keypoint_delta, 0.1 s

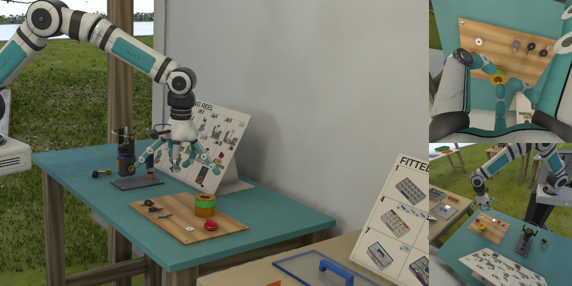R -79 491 1527, -1 100 1, 12 -1 99, 30, tips 0 -24 133, 112 -37 129, 13 19 132, -14 19 132, -113 -37 129. Camera 655, 1 26 97, 100 -4 0

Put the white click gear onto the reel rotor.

R522536465504500493500501502t500500500i500500500m500500500r500500500l500500500
